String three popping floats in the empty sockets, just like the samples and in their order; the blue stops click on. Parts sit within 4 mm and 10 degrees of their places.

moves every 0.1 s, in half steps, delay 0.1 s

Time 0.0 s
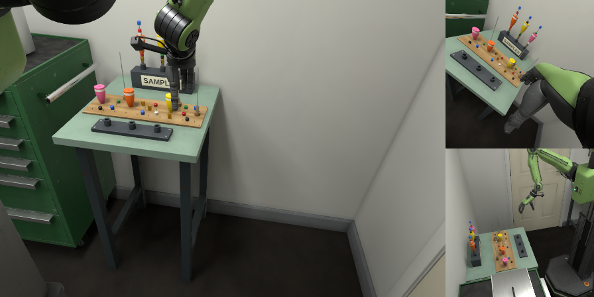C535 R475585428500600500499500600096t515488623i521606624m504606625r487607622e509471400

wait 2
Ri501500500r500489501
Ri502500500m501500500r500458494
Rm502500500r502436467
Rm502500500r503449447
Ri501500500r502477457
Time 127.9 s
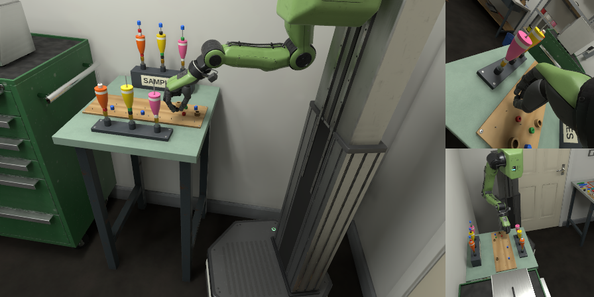C535 R465617477494599510401495491008t515536623i524559625m506559625r490541561e560575492

R429422483500502500500
R429422483
R429422483500500500500
R430422481
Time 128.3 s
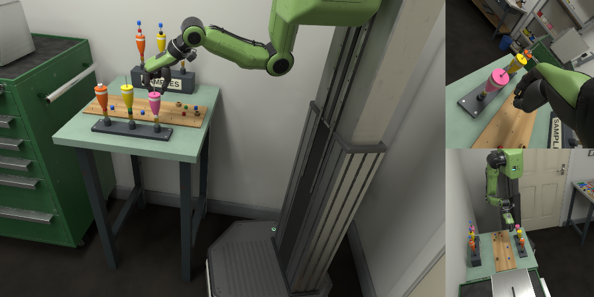C535 R449600473494599511400495492008t515536624i524559625m506559625r490541561e541578486

R431426483500498500500
R436432480500496500500
R449446474499494498500
R465462473497494499500
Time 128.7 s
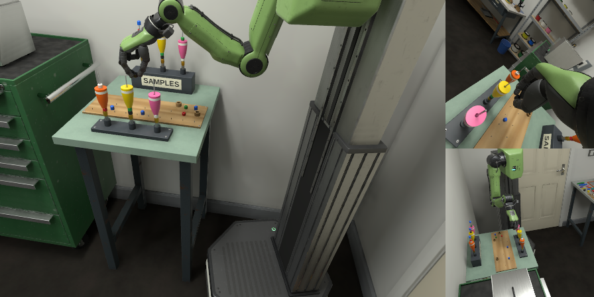C535 R435585469494599511401496490008t515536623i524559625m506559625r490541561e521576480

R485482484
R497494495
hold
hold
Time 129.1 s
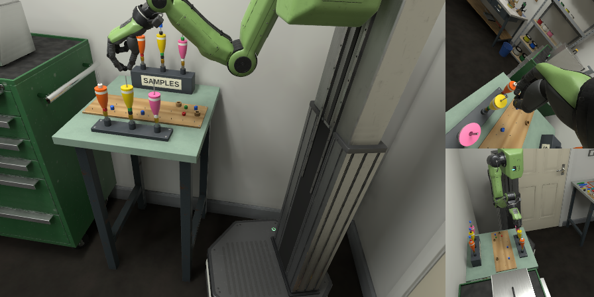C535 R432582466495599510401496488008t515536623i524559625m506559625r490541561e518575478

R503502486500494500500
R504502473498490501500
R503504476498492501500
R503506486
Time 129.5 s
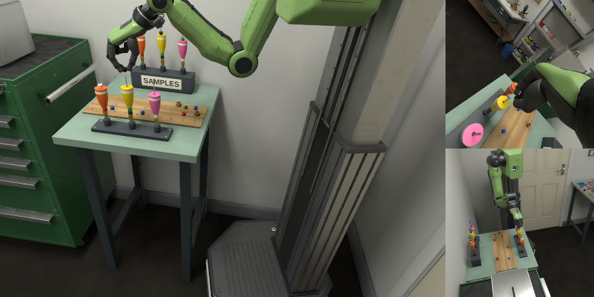C535 R433582463494599509401495484008t515536623i524559625m506559625r490541561e519575475

R501514494499498498500
R501520497
R500530500
R500538500
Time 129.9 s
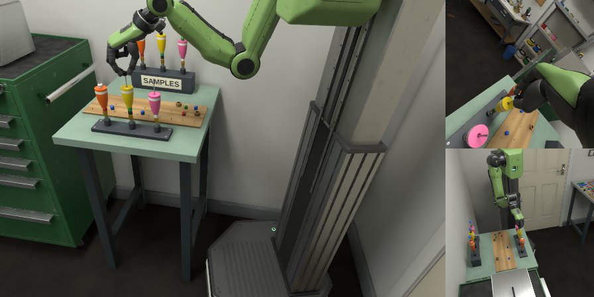C535 R433585461494599508402496483008t515536623i524559625m506559625r490541561e521576474

R500536500
R500530500t499501500m500499500
R500518500t500501500
R500508500t500499500i500501500m500501500
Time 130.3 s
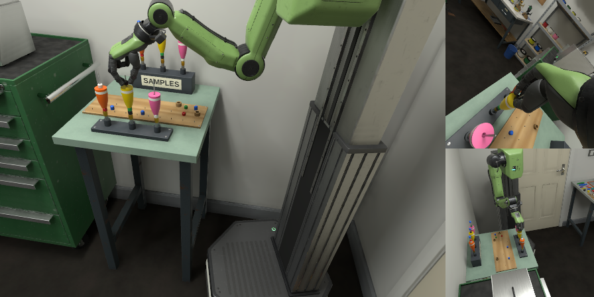C535 R433592461494599508402496483009t515535624i524559625m506559625r490541561e524577475

Rt500498500i500503500m500502500
Rt500497500i500504500m500503500
hold
Rt500498500i500502500m500503500r500499502
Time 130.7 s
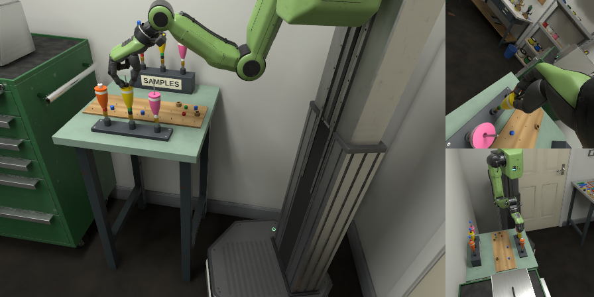C535 R433593461494599508402496483014t515533624i524562625m506562625r490541561e524577475

R499500503t500498500r500499504
R494500516499508498500t500498500
R488502532497520495500i500501500r500500503
R485510543493528493500
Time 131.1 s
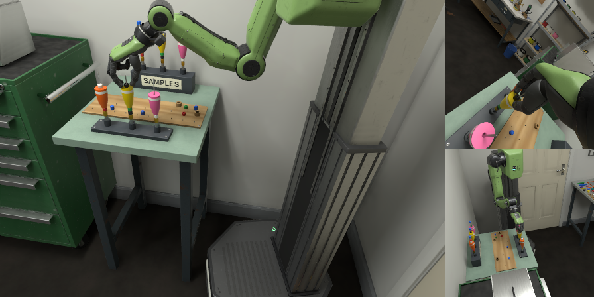C535 R432593464496600508401497487018t515531624i524563625m506564625r490540565e523576477

R488522547490532492500
R493534543490534492500t500503499i500499500m500498499r500500499
R496538541488534493500t500503500r500500497
R501540538489534498500t500500501m500499501r500500501
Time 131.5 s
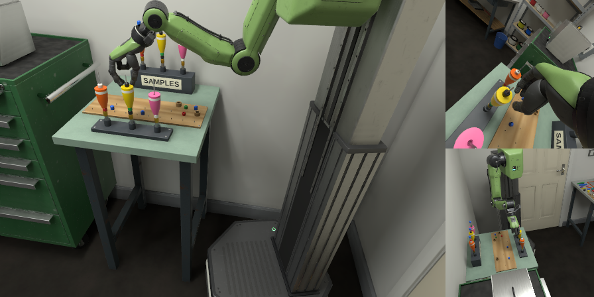C535 R430598472502600501401502511016t515532623i524563625m506563625r490540565e521575484

R507542539487534502500t500501500m500499500r500500501
R512542540487534506500t500498501m500500501r500500502
R519544543487532509500
R528554546487528513500
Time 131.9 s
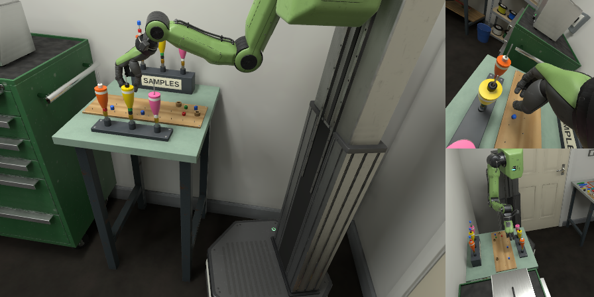C535 R431606479501600492405503532015t515532624i524563625m506562625r490540566e525575489

R535560549488524515500i500500501
R533558543493514514500
R525548534496506512500
R514528522
